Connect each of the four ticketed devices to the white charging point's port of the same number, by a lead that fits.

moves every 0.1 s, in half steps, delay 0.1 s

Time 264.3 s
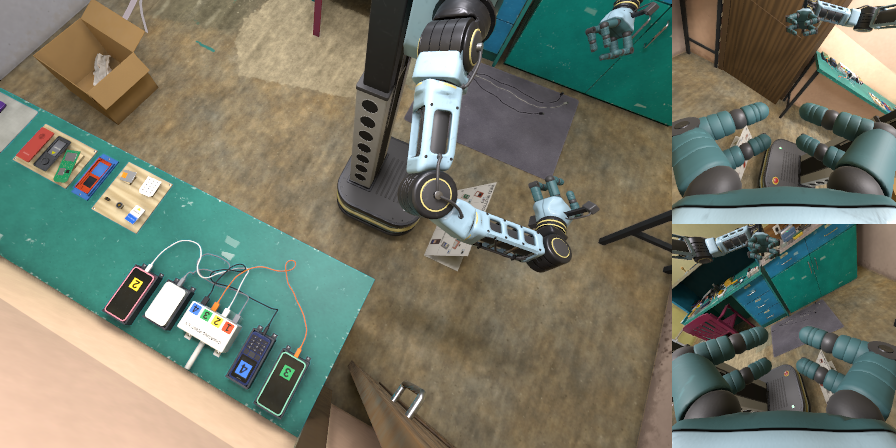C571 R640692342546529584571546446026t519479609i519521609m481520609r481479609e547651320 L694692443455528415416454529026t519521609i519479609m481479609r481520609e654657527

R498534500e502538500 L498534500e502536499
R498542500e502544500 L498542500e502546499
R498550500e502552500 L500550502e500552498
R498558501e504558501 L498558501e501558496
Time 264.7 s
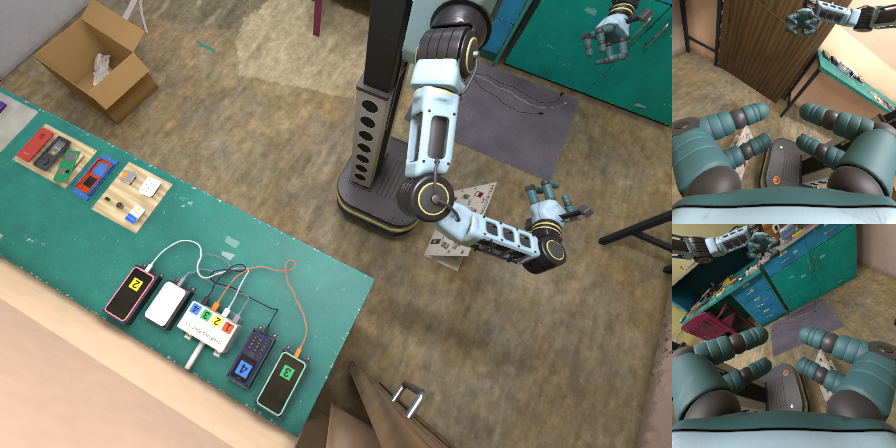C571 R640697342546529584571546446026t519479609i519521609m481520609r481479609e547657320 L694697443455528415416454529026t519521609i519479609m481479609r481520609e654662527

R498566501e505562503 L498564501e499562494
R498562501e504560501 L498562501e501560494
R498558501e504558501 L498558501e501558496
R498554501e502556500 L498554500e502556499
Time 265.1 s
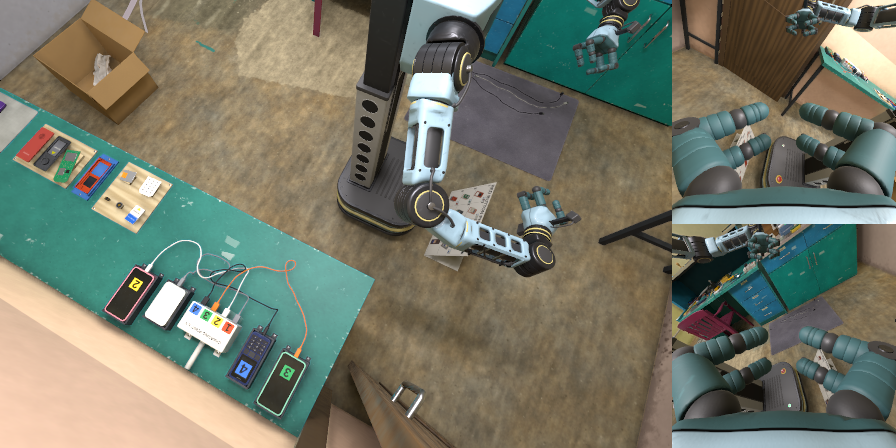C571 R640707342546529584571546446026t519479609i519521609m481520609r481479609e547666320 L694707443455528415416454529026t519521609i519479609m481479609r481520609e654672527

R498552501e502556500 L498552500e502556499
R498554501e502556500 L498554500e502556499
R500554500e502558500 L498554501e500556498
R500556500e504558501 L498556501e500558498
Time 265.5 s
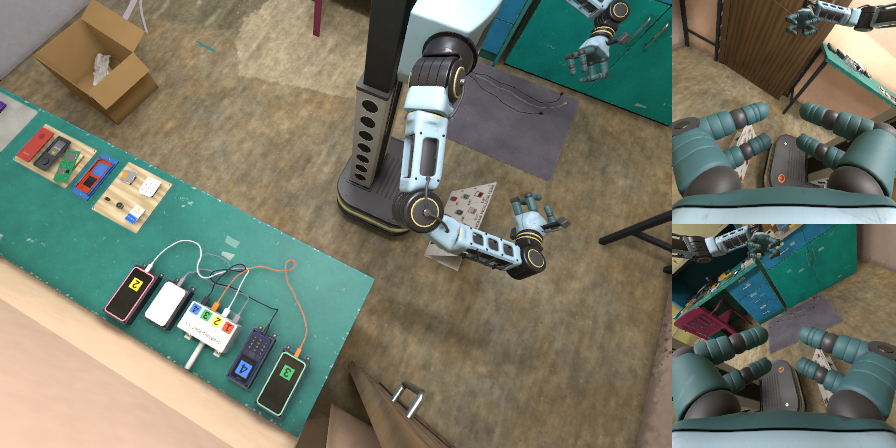C571 R640716342545529584571546446026t519479609i519521609m481520609r481479609e547675320 L694716443455528415416454529026t519521609i519479609m481479609r481520609e654681527

R500554502e502556500 L500554502e500558498
R498556501e502556500 L498556501e501558496
R498554501e502556500 L498554501e500556498
R498552500e502556500 L498552501e500554498
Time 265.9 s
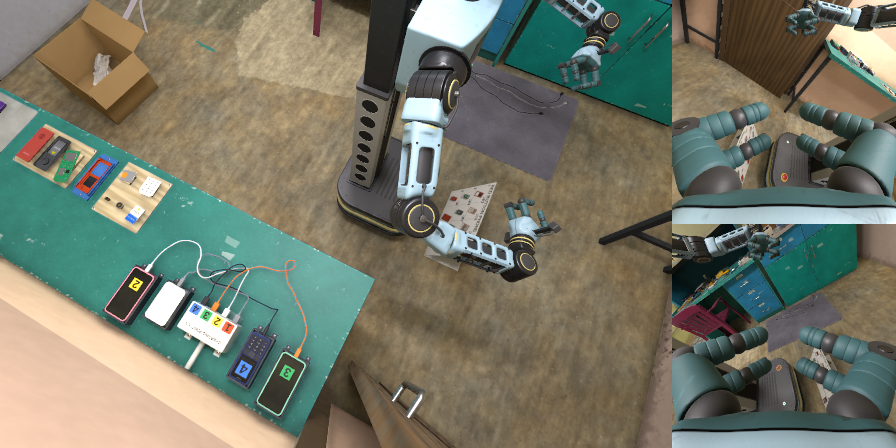C571 R641726342546529584571546446026t519479609i519521609m481520609r481479609e547684320 L694725443455528415416454529026t519521609i519479609m481479609r481520609e654690527

R498550501e502554500 L498552500e502554499
R498550501e502554500 L498550500e502554499
R498552501e502554500 L498552500e502554499
R498552500e502554500 L500550502e502554499
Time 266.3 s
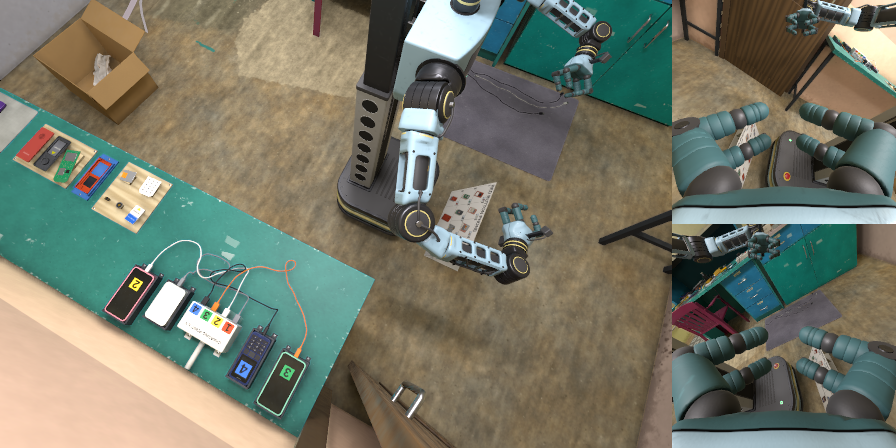C571 R640734342545529584571546446026t519479609i519521609m481520609r481479609e547693320 L693734443455528415416454529026t519521609i519479609m481479609r481520609e654698527

R498552500e502554500 L500552502e502554499
R500554500e502556500 L500554502e500556498
R500554502e502556500 L498554501e500556498
R500554502e502556500 L498554500e500556498
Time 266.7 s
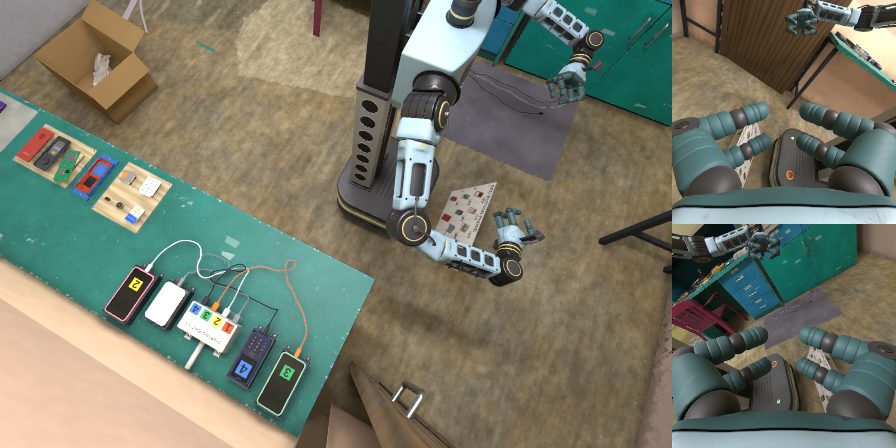C571 R640743342546529584571546446026t519479609i519521609m481520609r481479609e547702320 L694743443455528415416454529026t519521609i519479609m481479609r481520609e654707527

R498554501e502556500 L498554500e500556498
R498554501e502556500 L498554500e500556498
R498552501e502554500 L498552501e500554498
R498550500e502552500 L498550501e500552498
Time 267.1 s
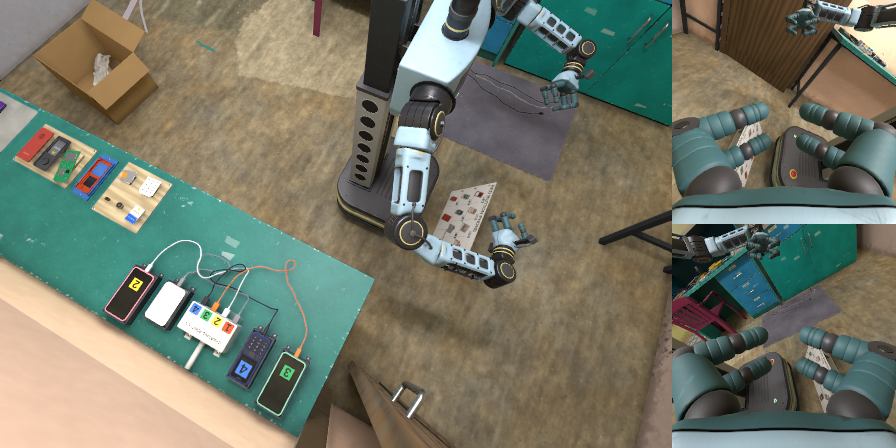C571 R640752342545529584571546446026t519479609i519521609m481520609r481479609e547711320 L694752443455528415416454529026t519521609i519479609m481479609r481520609e654716527

R500548500e502550500 L498548501e502550499
R500550500e502552500 L498550501e502552499
R500550502e502554500 L500550500e502554499
R498552501e500554500 L500552500e502554499
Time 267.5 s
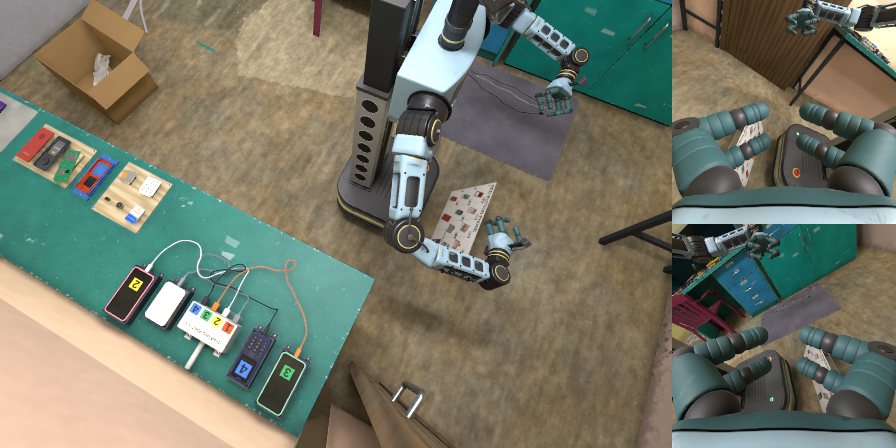C571 R640760342546529584571546446026t519479609i519521609m481520609r481479609e547719320 L693760443455528415416454529026t519521609i519479609m481479609r481520609e654724527

R498552501e500556500 L500552500e500556498
R498554500e502556500 L498554501e500556498
R498554500e502556500 L498554501e500556498
R498554500e502556500 L498554501e500554498
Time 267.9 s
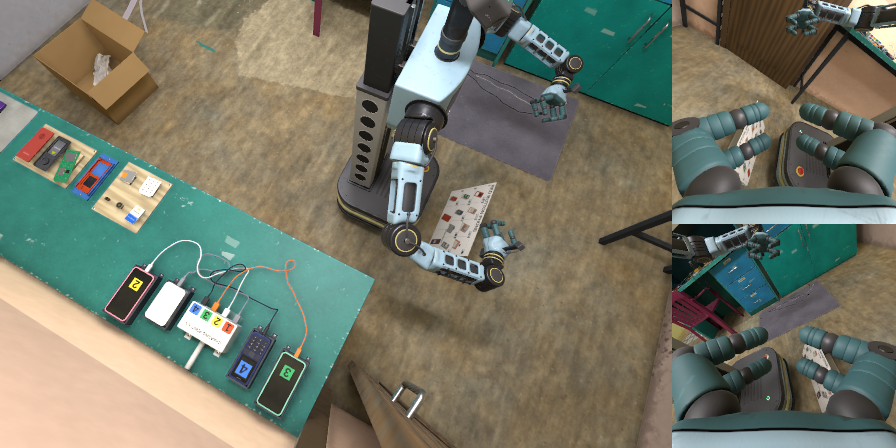C571 R640769342546529584571546446026t519479609i519521609m481520609r481479609e547728320 L694769443455528415416454529026t519521609i519479609m481479609r481520609e654733527

R500552502e502554500 L498552500e500554498
R500550502e502554500 L500550500e500552498
R500550502e502552500 L500550500e500552498
R498546501e500550498 L500546502e502550500
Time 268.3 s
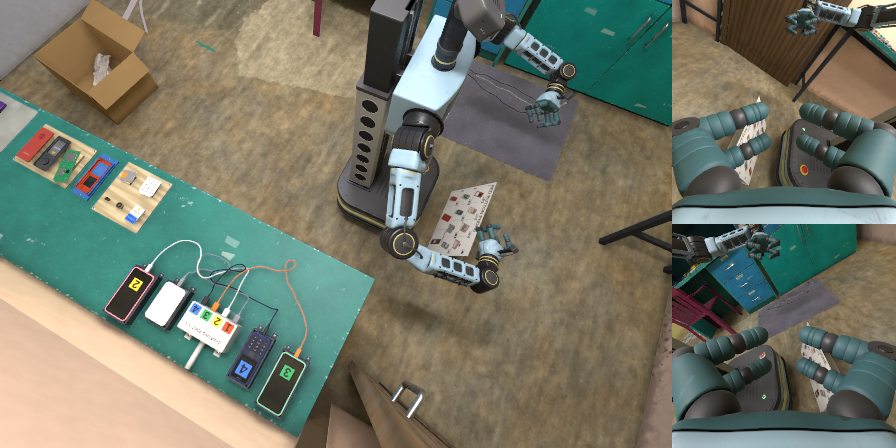C571 R640778342546529584571546446026t519479609i519521609m481520609r481479609e547737320 L693778443455528415416454529026t519521609i519479609m481479609r481520609e654742527

R498540501e499548498 L498540501e501548504
R498530500e499540498 L498530501e501540504
R500520500e500528498 L498520500e501528502
R500512500 L500512500
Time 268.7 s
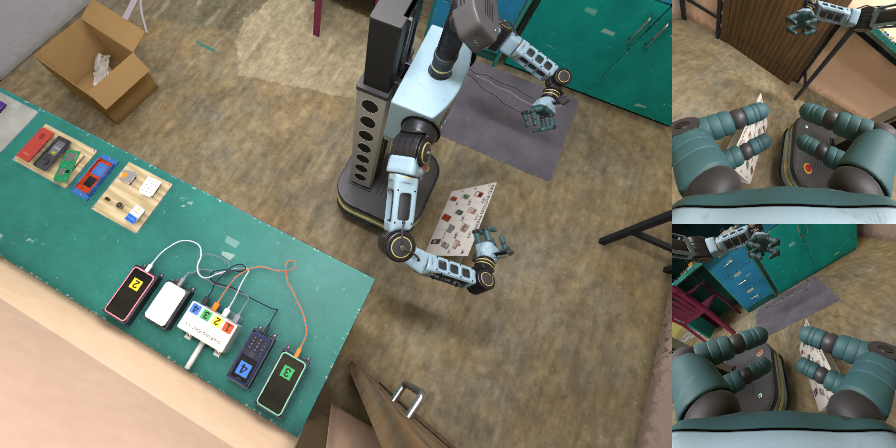C571 R640785342545529584571546446026t519479609i519521609m481520609r481479609e547744320 L693784443455528415416454529026t519521609i519479609m481479609r481520609e654750527

hold
hold
hold
hold
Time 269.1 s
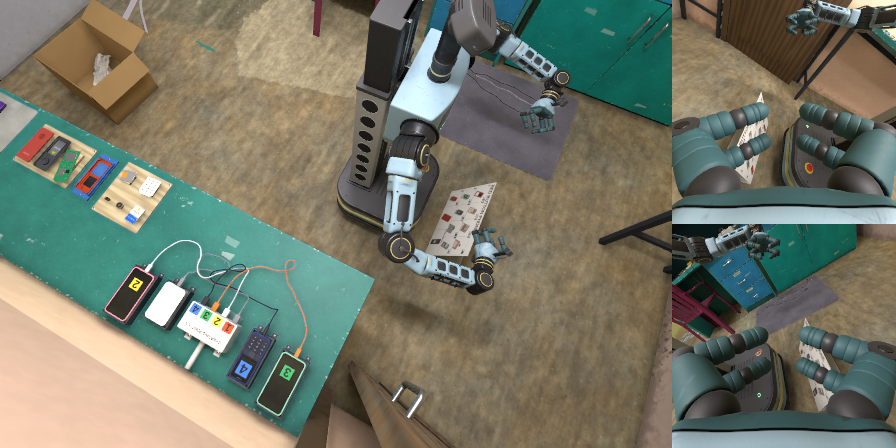C571 R640786342546529584571546446026t519479609i519521609m481520609r481479609e547746320 L694786443455528415416454529026t519521609i519479609m481479609r481520609e654751527

R498502501 L498502501
R498508501e502510500 L498508501e500510498
R498516501e502520500 L498518501e500520498
R500526500e502530500 L500526500e500530498
R500536500e502538500 L500536500e500538498
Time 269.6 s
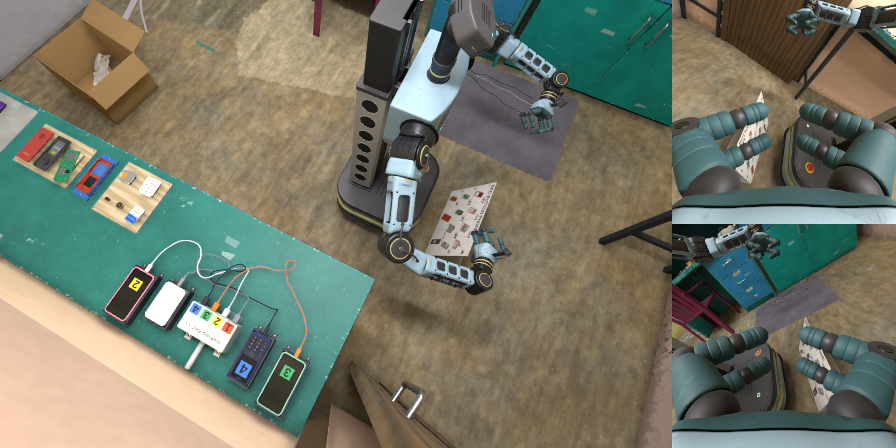C571 R640788342546529584571546446026t519479609i519521609m481520609r481479609e547747320 L693788443455528415416454529026t519521609i519479609m481479609r481520609e654752527

R500546500e502546500 L500544500e500546498
R498554500e502554500 L498554501e500554498
R498562500e504560501 L498562501e501560496
R498564501e503562503 L498564501e501562496
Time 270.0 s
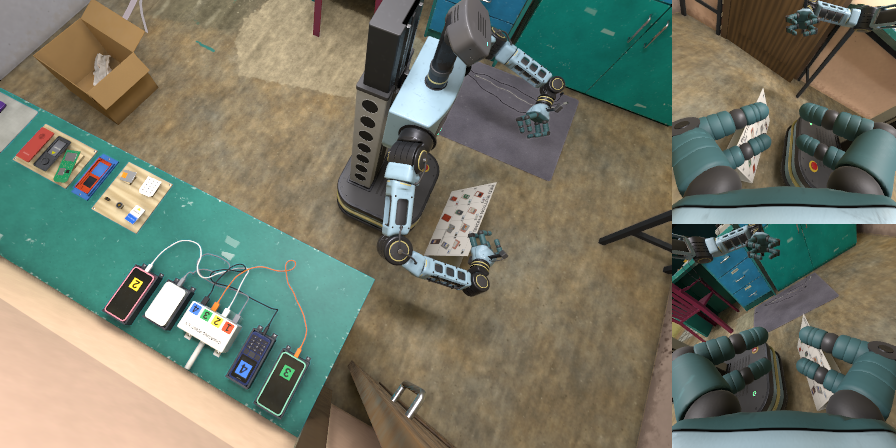C571 R640796342546529584571546446026t519479609i519521609m481520609r481479609e547754320 L694795443455528415416454529026t519521609i519479609m481479609r481520609e654759527

R500562502e503560503 L498562500e501560496
R500558502e502558500 L498558500e501558496
R500554500e502556500 L498556500e500556498
R498554500e502556500 L500554500e500556498
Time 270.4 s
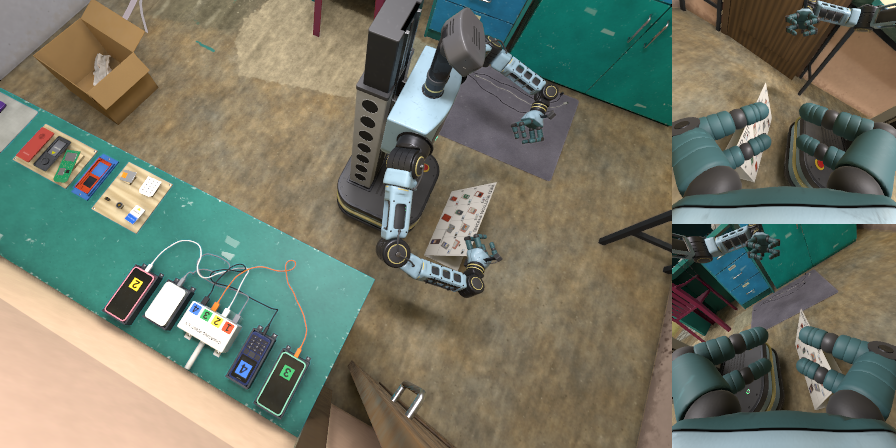C571 R640806342546529584571546446026t519479609i519521609m481520609r481479609e547764320 L693806443455528415416454529026t519521609i519479609m481479609r481520609e654769527

R498552500e500554500 L500552500e500554498
R498554501e502554500 L500552502e500554498
R500552502e502554500 L500552502e500552498
R500552502e502554500 L498552501e500552498
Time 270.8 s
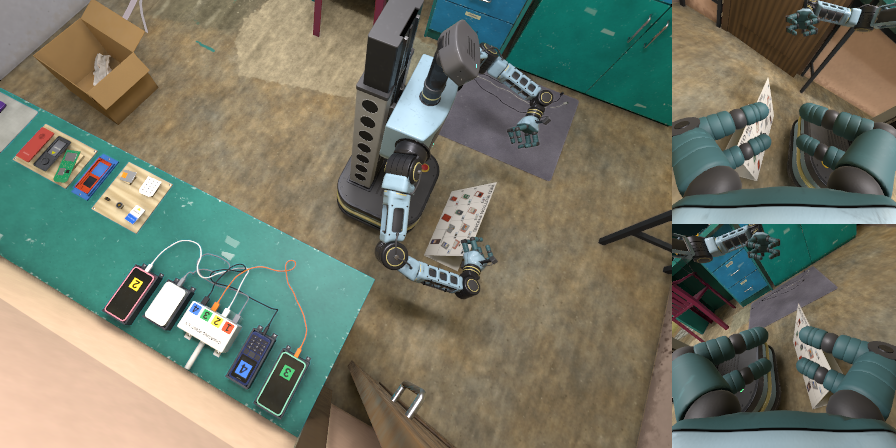C571 R640815342546529584571546446026t519479609i519521609m481520609r481479609e547772320 L694815443455528415416454529026t519521609i519479609m481479609r481520609e654778527

R500550500e502552500 L498550500e500552498
R498546500e500550500 L498546500e502550500
R498550500e500552500 L500550500e502552499
R498552500e500554500 L500552500e502554500
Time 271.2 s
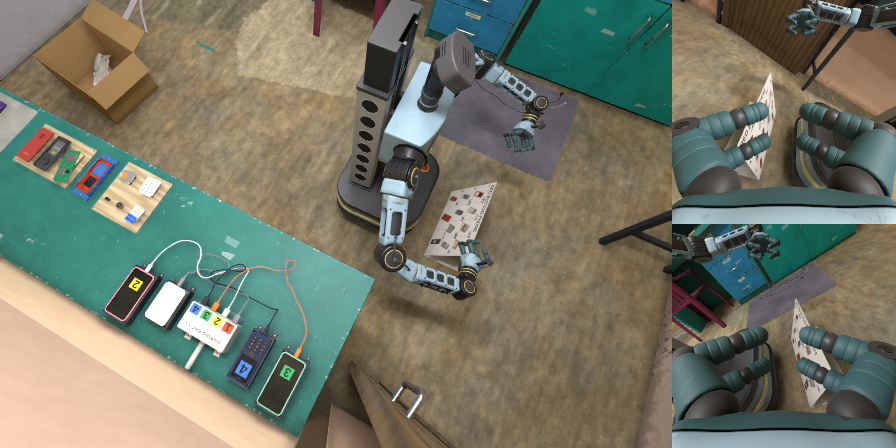C571 R640823342546529584571546446026t519479609i519521609m481520609r481479609e547781320 L693823443455528415416454529026t519521609i519479609m481479609r481520609e654786527

R500556500e502558500 L500556500e500558498
R500556500e502558500 L500556502e500558500
R500554502e500556500 L498554501e500556500
R500554502e502556500 L498554501e500556500
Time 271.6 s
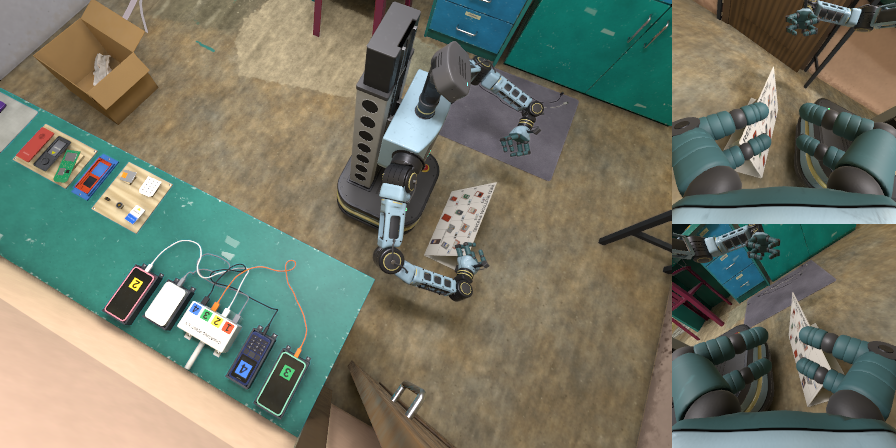C571 R640832342546529584571546446026t519479609i519521609m481520609r481479609e547790320 L694832443455528415416454529026t519521609i519479609m481479609r481520609e654795527

R500552502e500554500 L498554500e500556498
R500552500e500554500 L500552500e500556498
R498554500e500556500 L500554500e500556498
R498554500e502556500 L500554500e500556498
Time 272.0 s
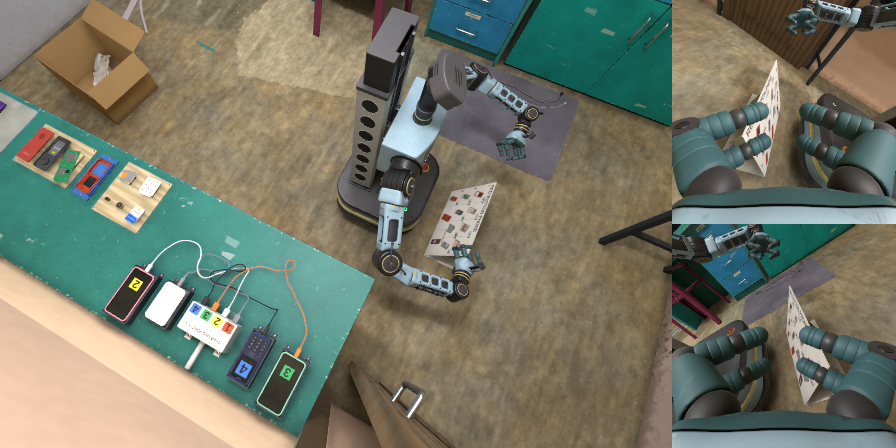C571 R640841342546529584571546446026t519479609i519521609m481520609r481479609e547799320 L693841443455528415416454529026t519521609i519479609m481479609r481520609e654804527

R498552500e500554500 L500552500e500554500
R500552500e500554500 L500552500e500554500
R500554500e502556500 L500554502e500556500
R500554502e502556500 L498554501e500556500
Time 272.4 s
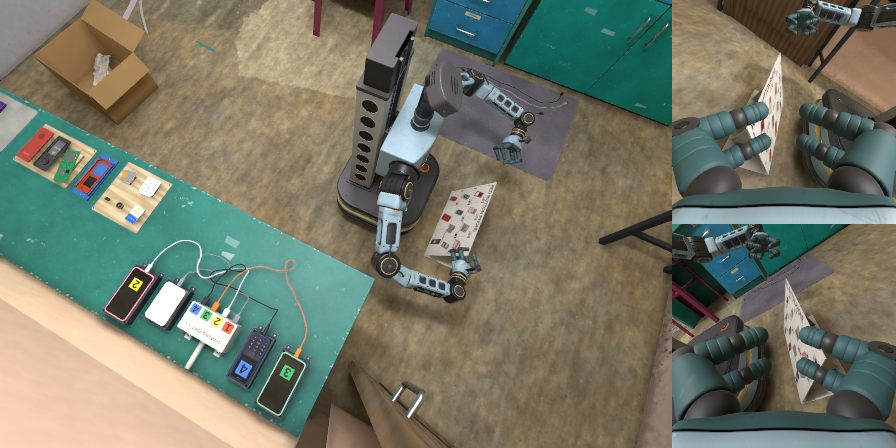C571 R640850342546529584571546446026t519479609i519521609m481520609r481479609e547808320 L694850443455528415416454529026t519521609i519479609m481479609r481520609e654813527

R500554502e502556500 L498554500e500554500
R500552502e500556500 L498552500e500554500
R500554500e502556500 L500554500e500556498
R500554500e500556500 L500552500e500556498
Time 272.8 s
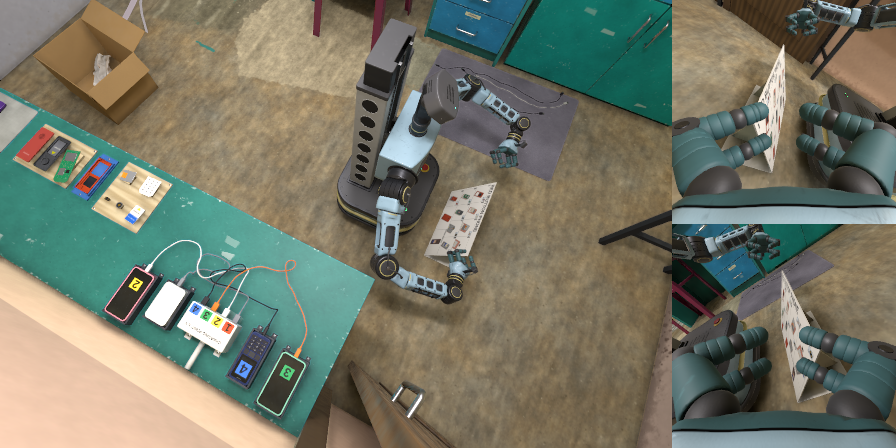C571 R640859342546529584571546446026t519479609i519521609m481520609r481479609e547817320 L693859443455528415416454529026t519521609i519479609m481479609r481520609e654822527

R498552500e500556500 L500552500e500556500
R498548500e498554500 L500548500e501554502
R498542500e499550498 L500542500e501550504
R500534500e499540498 L500534500e501540502
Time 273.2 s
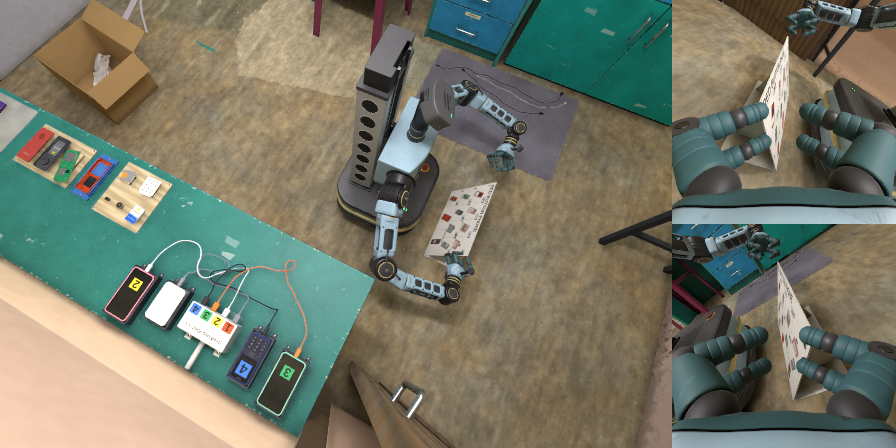C571 R640867342545529584571546446026t519479609i519521609m481520609r481479609e547826320 L694867443455528415416454529026t519521609i519479609m481479609r481520609e654831527

R500524500e500528500 L500524502e500530502
R500514500 L500514502
L498508501
L498504500
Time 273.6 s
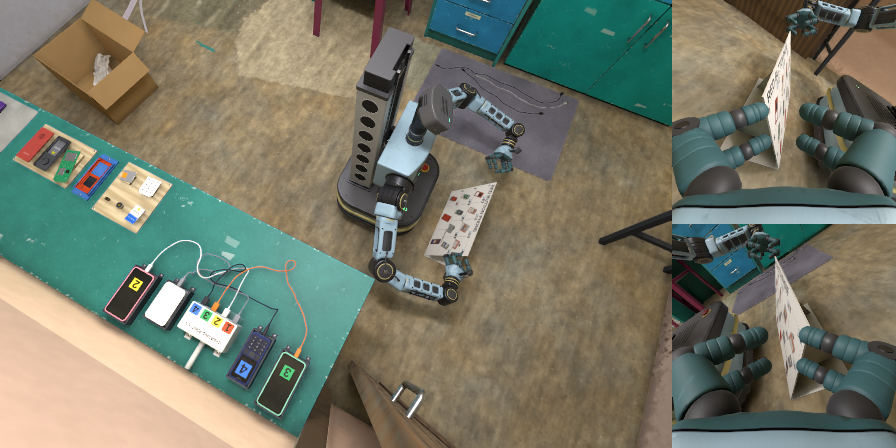C571 R640871342546529584571546446026t519479609i519521609m481520609r481479609e547831320 L694871443455528415416454529026t519521609i519479609m481479609r481520609e654836527

hold
hold
hold
R500508502t500496501i500504501m500505501r500495501 L499508498t500505501i500496501m500495501r500505501
R500518502 L497516495
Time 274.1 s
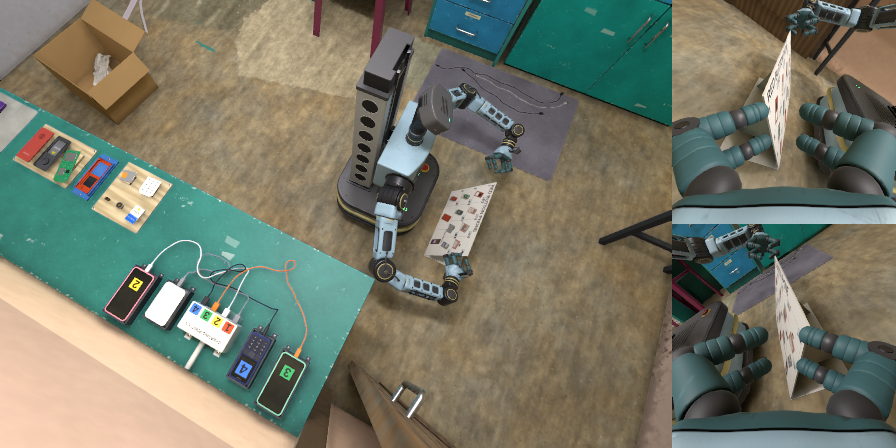C571 R640871342546529584571546446026t519479609i519521609m481521609r481479609e547831320 L693871443455528415416454529026t519521609i519479609m481479609r481521609e654837527

R501538504501500502500 L492538490501500502500t500504501m500496501
R501558506 L487556485
R500574508501498504500 L484570480501498502500
R500580510501498504500i500501500 L483576477501498502500
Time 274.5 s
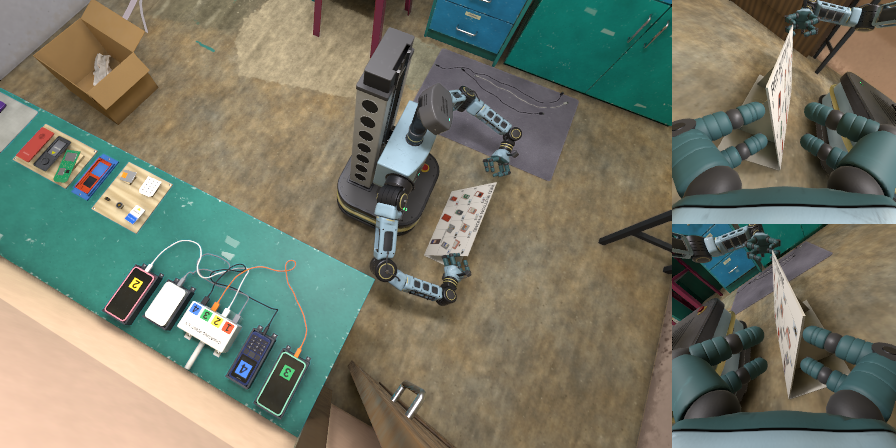C571 R641878343545528585571547447034t519475610i519525610m481525610r481475610e549834321 L692877441455528415417453529034t519525610i519475610m481475610r481525609e654839525

R500576516501498504500 L479576474503498503500
R501568523 L476570473
R501556531 L472558473
R503544540 L468546472
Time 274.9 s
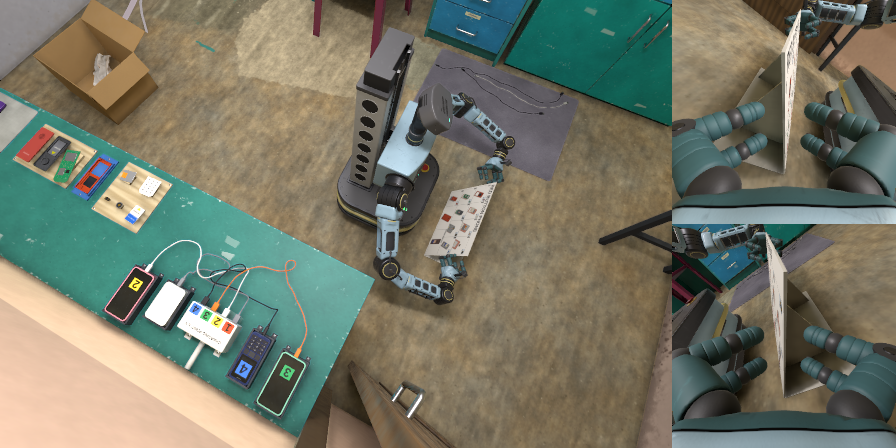C571 R641890345544528585570549448034t519475610i519525610m481525610r481475610e553840324 L689890437455528415417451528034t519525610i519475610m481475610r481525609e653845520

R504536544 L464538471500500500500
R503534546 L461534472
R503532546 L461532472
R504530544 L465528473e493512496
